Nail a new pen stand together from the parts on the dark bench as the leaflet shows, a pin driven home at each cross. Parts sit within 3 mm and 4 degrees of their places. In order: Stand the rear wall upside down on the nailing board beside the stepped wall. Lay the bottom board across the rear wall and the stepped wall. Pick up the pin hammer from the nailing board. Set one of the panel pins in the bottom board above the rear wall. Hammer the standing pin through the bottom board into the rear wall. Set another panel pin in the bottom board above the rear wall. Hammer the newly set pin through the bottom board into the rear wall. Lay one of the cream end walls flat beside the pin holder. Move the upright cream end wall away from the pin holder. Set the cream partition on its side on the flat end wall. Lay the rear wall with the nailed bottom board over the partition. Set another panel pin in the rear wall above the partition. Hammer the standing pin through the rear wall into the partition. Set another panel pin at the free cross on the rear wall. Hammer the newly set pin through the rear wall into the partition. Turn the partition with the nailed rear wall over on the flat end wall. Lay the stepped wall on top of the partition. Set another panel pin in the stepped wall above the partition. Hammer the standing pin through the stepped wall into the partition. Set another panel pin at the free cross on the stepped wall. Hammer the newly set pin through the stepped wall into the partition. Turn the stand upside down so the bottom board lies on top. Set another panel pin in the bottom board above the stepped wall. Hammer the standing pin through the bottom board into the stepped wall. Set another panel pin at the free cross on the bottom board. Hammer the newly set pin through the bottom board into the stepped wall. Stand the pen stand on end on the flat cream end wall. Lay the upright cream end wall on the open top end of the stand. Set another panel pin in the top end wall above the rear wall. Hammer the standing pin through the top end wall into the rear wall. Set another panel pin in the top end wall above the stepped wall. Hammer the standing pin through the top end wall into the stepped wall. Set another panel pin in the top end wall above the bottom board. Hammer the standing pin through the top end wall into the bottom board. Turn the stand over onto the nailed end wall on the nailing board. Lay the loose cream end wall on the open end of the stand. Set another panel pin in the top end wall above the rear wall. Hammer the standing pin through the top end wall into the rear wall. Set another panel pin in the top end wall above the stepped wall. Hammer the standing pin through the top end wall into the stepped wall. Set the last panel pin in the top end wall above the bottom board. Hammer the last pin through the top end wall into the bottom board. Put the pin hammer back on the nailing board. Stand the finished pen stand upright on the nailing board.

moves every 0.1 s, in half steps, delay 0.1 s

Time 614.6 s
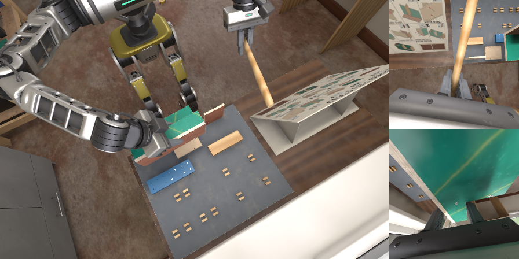C570 R478638297546584529450498587047e389591316 L530628358511594467403503477012e558604434

hold
hold
hold
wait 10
R496482499
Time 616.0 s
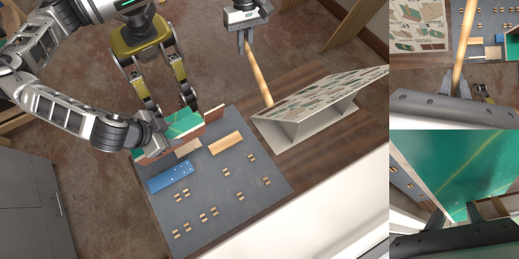C570 R478639296547584528451498587047e389591316 L530628358511594467403503477012e558604434

R493466497
R493458497
R496464499
R498478500
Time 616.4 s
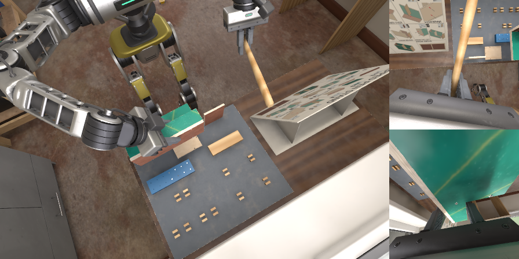C570 R477632296547584528451498587047e389589316 L530628358511594467403503477012e558604434

hold
R498498500
hold
hold
hold
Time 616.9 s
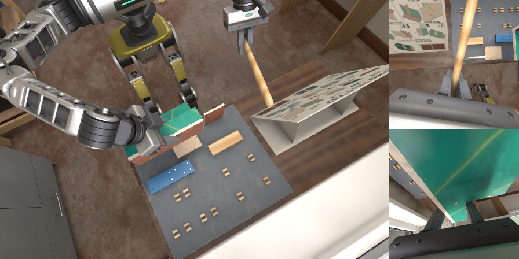C570 R477631296547584528451498587047e389588317 L530628358511594467403503477012e558604434

R500498500500500498500
R504500501499498496500
R509504506499494494500
R519510513498490488500e500504500
R528514517494488481500
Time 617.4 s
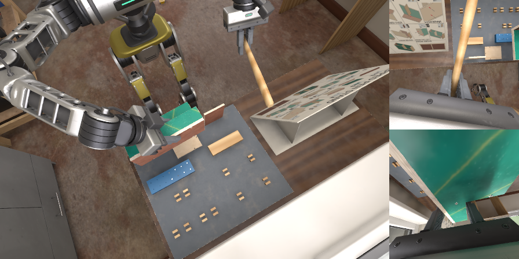C570 R478631296549583529449500586047e389589316 L530628358511594467403503477012e558604434

R537516519491484473500
R542516526489482467500
R547516531489480464500e493528493
R550514537485480458500e491528494
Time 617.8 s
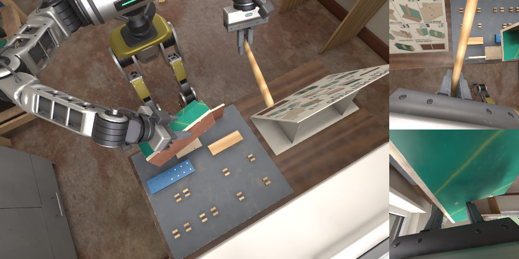C570 R486635301560574530441515579047e387594315 L530628358511594467403503477012e558604434

R551512539481482455500e488536492
R549506539478486449500e482540493
R545500540475490448500e482548493
R540494539473496448500e481548496
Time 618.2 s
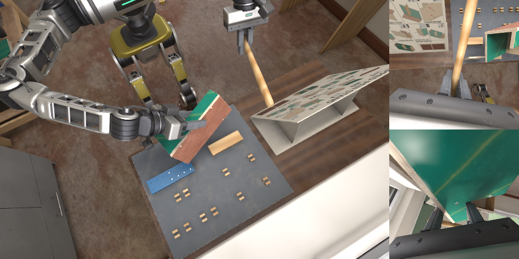C570 R497638309578555530442546567047e385601314 L530628358511594467403503477012e558604434

R531486534471502447500e481546498
R522482530467508449500e477546498
R511480522466514454500e478552502
R501480516467520460500
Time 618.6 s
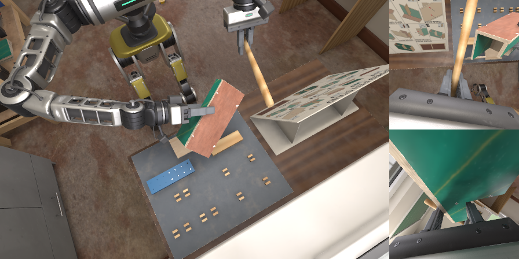C570 R504636316594528521466577554047e381611313 L530628358511594467403503477012e558604434

R489482508467526466500
R480484504468530472500e475544507
R473486499469532480500e475546509
R466492495471534488500e476544511
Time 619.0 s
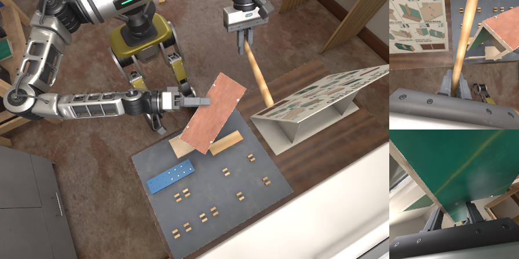C570 R502632318600505499496593536047e376621314 L530628358511594467403503477012e558603434

R462492491472536491500e476538511
R457498490475534497500e478536513
R457502490478530502500e480530512
R458504492481528506500e482526512
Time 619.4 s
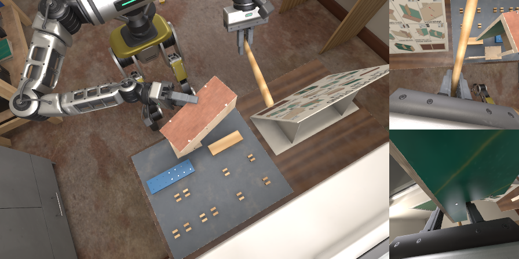C570 R494632317596497473508598516047e371629317 L530628358511594467403503477012e558604434

R462504493483524506500e484522509
R466504495487520507500e487518509
R473504495489516506500e491516508
R479504498493512506500
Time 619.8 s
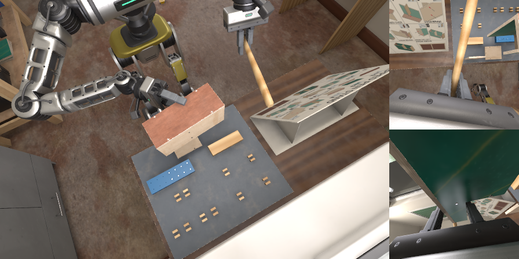C570 R485633315590497456505600504047e367633319 L530628358511594467403503477012e558604434

R488502500495506503500
hold
R500498500
hold
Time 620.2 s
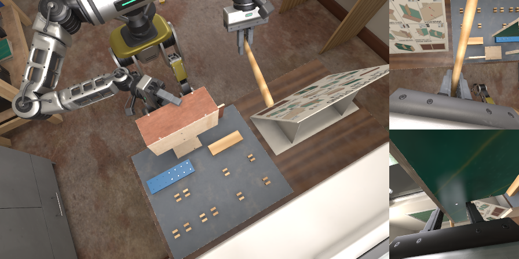C570 R482634315587499451502600500047e366634319 L530628358511594467403503477012e558604434

hold
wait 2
R515510511
R533524524
R552538534
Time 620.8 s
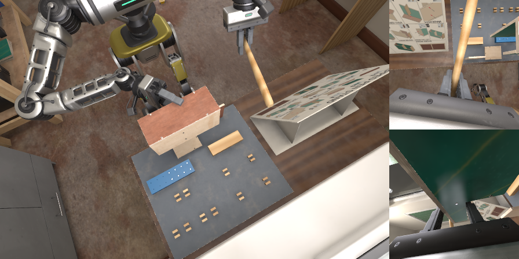C570 R484635316587498451502600500047e367635319 L530627358511594467403503477012e558604434

R559542541
R550538537
R536526527
R517512513
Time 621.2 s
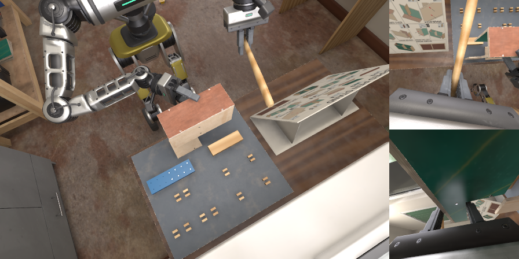C570 R496644323587498451502600500047e381645321 L530628358511594467403503477012e558604434

R505504505
hold
hold
hold
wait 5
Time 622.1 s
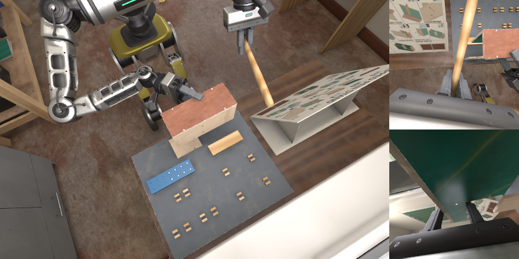C570 R497645324587499451502600500047e384646321 L530628358511594467403503477012e558604434

R500500500
R498516500
R496534499e493512507
R495554497e492520512
R496560499e491526516
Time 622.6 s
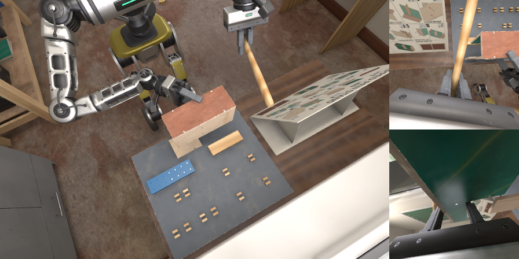C570 R497650324587498451502600500047e383648322 L530628358511594467403503477012e558604434

R496554501e493524516
R496538501
R498520500
hold
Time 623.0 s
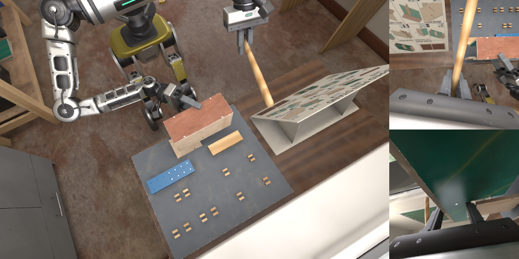C570 R496660324587498451502600500047e381653325 L530628358511594467403503477012e558604434

R500498500
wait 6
R500500500
R498512500498500502500
R498526500500498502500
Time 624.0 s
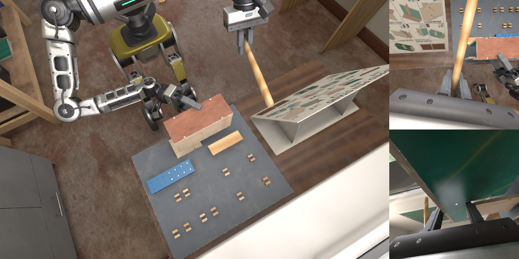C570 R496661324587499451502600500047e381653325 L530628358511594467403503477012e558604434

R498538500
R500540500
R500538502498500500500
R502534500
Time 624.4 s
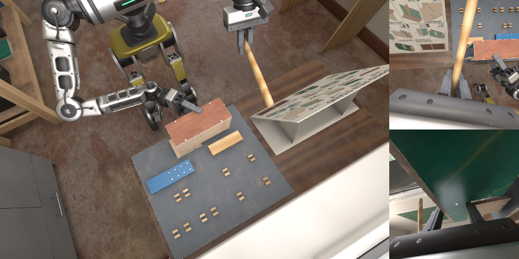C570 R496669324587499452501600500047e380656327 L530628358511594467403503477012e558604434

R504526501
R504518501
R502512502e506500499
R500510500
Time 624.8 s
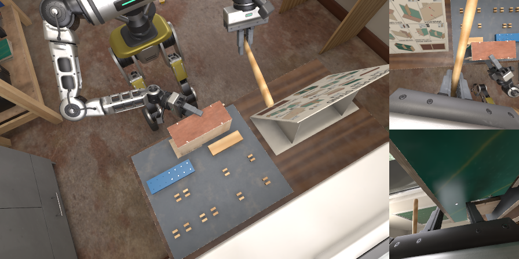C570 R496675324588500452500600500047e381659330 L530628358511594467403503477012e558604434

R500504500
hold
R500500500
hold
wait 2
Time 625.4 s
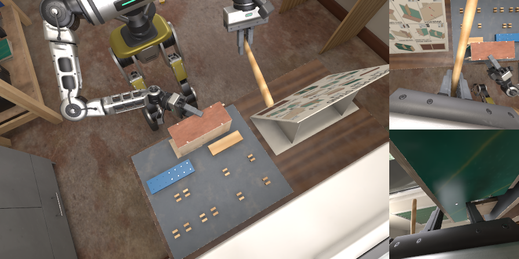C570 R497676324588500452500600500047e382659329 L530628358511594467403503477012e558604434

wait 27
R500498500500500500524 L483506487
L465514468500502500500
L447522450500506500500
R496502501 L436528437500508500500
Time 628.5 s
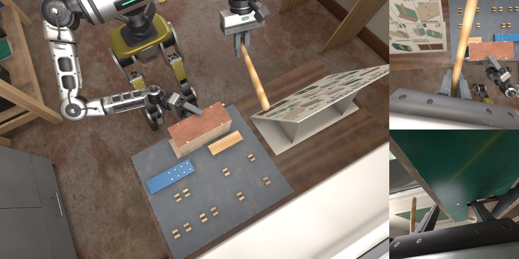C570 R497675324587500452500600500071e382658329 L527629355510594467403503478012e557604429

R482502510 L429532433500508500500
R461500520 L425532430500508500500
R442498528 L423532430498508500500
R430498528 L425532430498508500500
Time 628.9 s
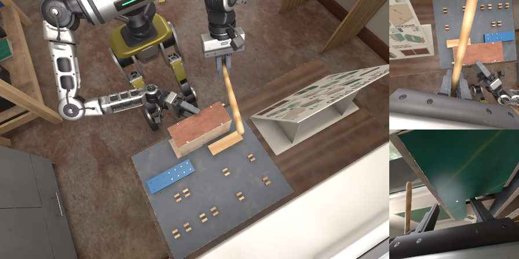C570 R493675326588500452500600500071e378659330 L512636341509594468401503483012e552605411

R422496506 L426532429498508500500
R414494479e418462500 L426532429500508500500
R410490459e414446499 L425532430500510500500
R412488450500500498460e413442505 L425532430498510500500
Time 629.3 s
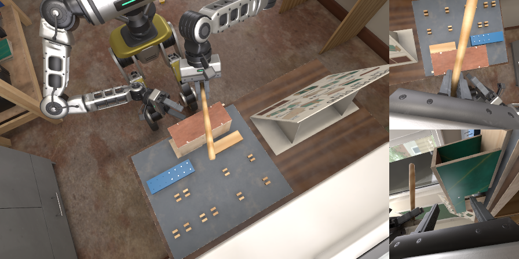C570 R476675327587500451500600500071e363655331 L496643326507594467401503489012e542607394

R417482443500500498460e418438510 L427530431498508500500
R424478436500500500460 L432528436498508500500
R435472432500500500474 L447522450498506500500
R445470431 L465514466498504500500
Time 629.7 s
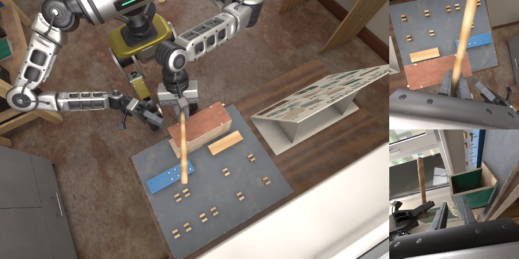C570 R458671315587499452501600500029e345641333 L481650311504594467400503496012e528609381

R460476445 L484506483
R474482460
R486490480
hold
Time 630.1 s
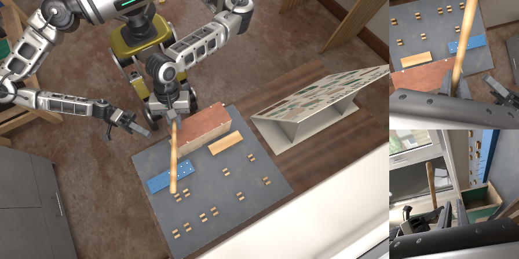C570 R449666304588499452501600500012e337633335 L476653306504594466400503498012e523610377

R500500500 L500498500
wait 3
L500498500
R501504496497500505500
R504510491492498512500
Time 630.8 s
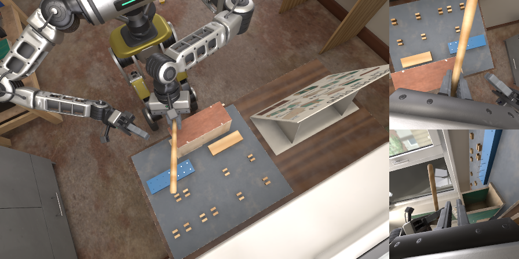C570 R448666303587499452501600500012e337632335 L476652306504594466400503497012e523610377

R509516484487496517500
R509520476480496522500
R510526469475494529500
R511530463473490536500e511504492
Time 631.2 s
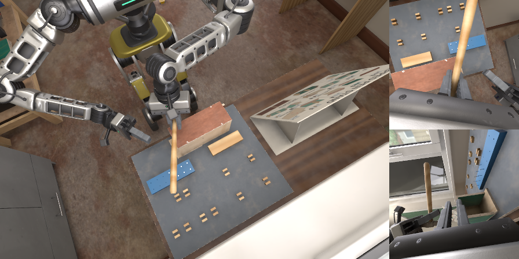C570 R450669299588505453489599490012e338632334 L476652306504594466400503497012e523610377

R512532459469488539500e513508491
R509532455466486542500e514508491
R509530453462482542500e518506488
R507528454462476542500e520508488
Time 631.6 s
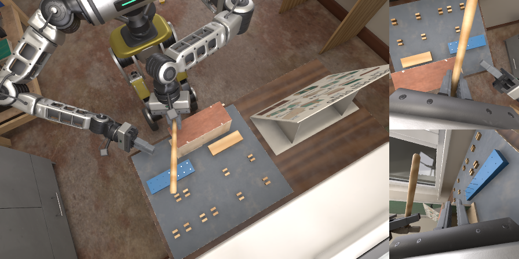C570 R452675291588520458464587466012e341634332 L476652306504594466400503497012e523610377

R505522452462472542500e520506488
R501516455463470540500e522504485
R500508459464468534500e522502485
R499500465465462528500e522502485
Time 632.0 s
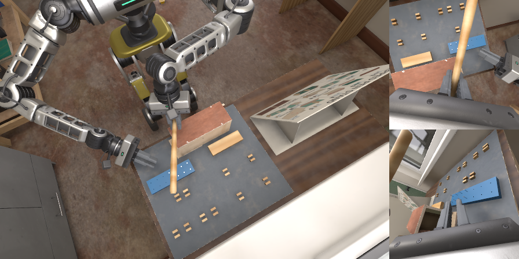C570 R454680281587536467451560437012e346635330 L476652306504594466400503497012e523610377

R498494470464460524500
R497488476465460519500
R497482484468460515500e522502487
R498478488471460508500e522498487
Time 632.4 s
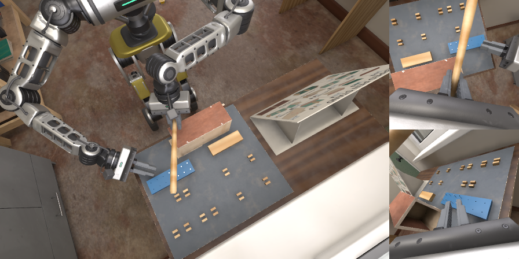C570 R454679274587545482465532412012e350637327 L476652306504594466400503497012e523610377

R496474493474462501500
R495474497475466499500
R496474499477470497500
R498476498481474496500
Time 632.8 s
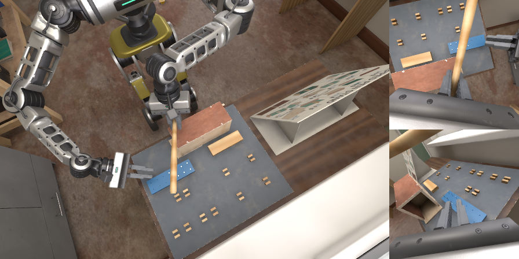C570 R453674273589546497490513401012e354637325 L476652306504594466400503497012e523610377

R496480501487480495500
R498484502489486496500
R498490500493490497500
hold
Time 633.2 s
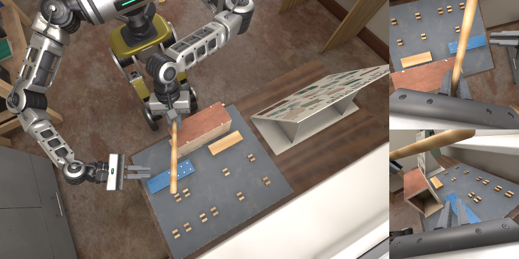C570 R452670273590543506506501400012e356637324 L476652306504594466400503497012e523610377

hold
hold
R505524503
R509550506
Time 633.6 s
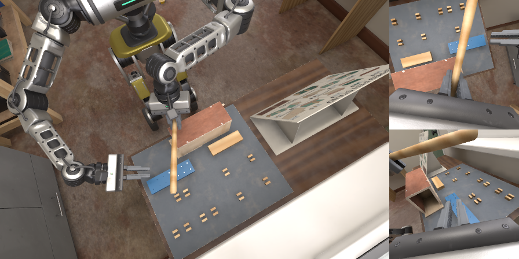C570 R452669273590542508508500400012e357637324 L476652306504594466400503497012e523610377

R516576509
R518586509498502498500
R516576509
R509554506
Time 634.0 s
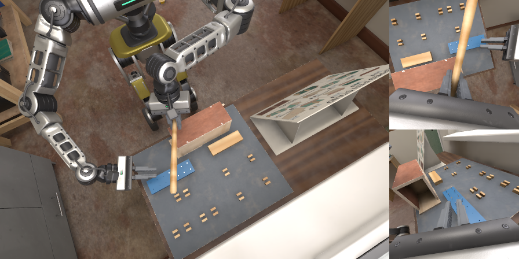C570 R455683274590542507508500400012e361644325 L476652306504594466400503497012e523610377

R505528505e510506498
hold
hold
hold
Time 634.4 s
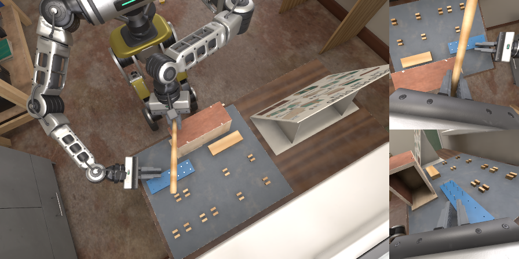C570 R456691275591542507507499400012e364647326 L476652306504594466400503497012e523610377

R518504500
R535508499
R541510500
R533510500
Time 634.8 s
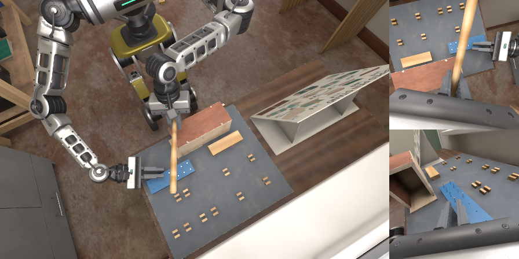C570 R460692275591542507508500400012e367648325 L476652306504594466400503497012e523610377

R520506500
hold
hold
R498500502500500500497
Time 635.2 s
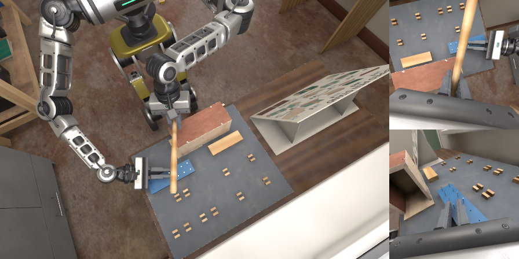C570 R465693275591542506507499400012e371649324 L476652306504594466400503497012e523610377

hold
R500500500500500500497
hold
R500500500500500500497
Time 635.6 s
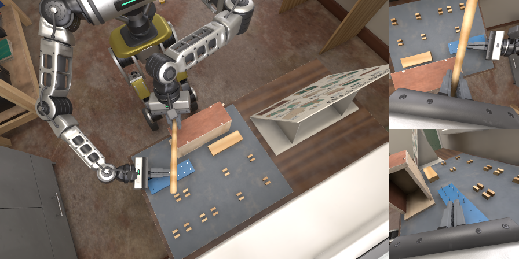C570 R465693275591542507507499400003e371649324 L476652306504594466400503497012e523610377

hold
hold
R500500500500500500506
hold
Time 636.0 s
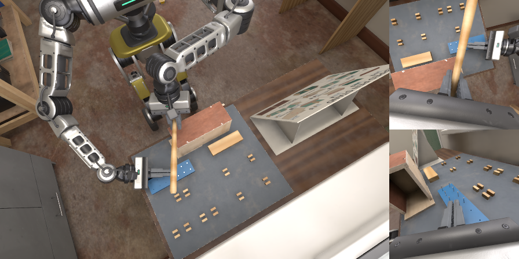C570 R465693275591542507508499400002e371649324 L476652306504594466400503497012e523610377

hold
hold
R498492500500500500506
R494484501
R493480506
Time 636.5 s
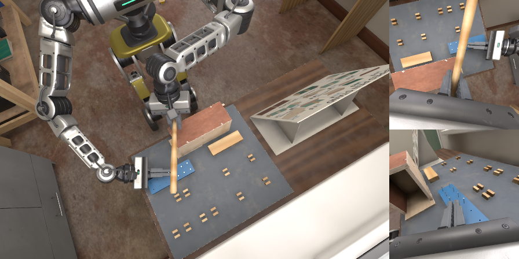C570 R464692275591542507507500400002e370648324 L476652306504594466400503497012e523610377

R492486510
R496492509
R499502504
R500520500
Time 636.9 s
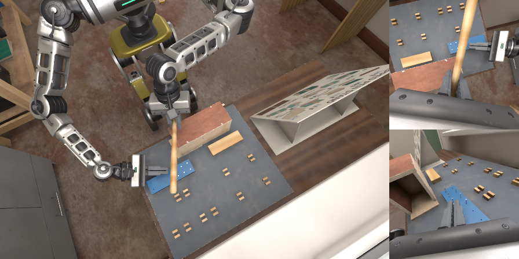C570 R463689277591542506507499400002e367647325 L476652306504594466400503497012e523610377

R498536500
R496534501
hold
R498518502501500506506
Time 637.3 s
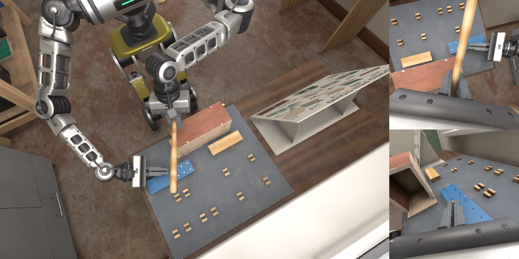C570 R463693276591540506507499400003e369649325 L476652307504594466400503497012e523610377

hold
R498508500501498504506
hold
R498508500500500502500
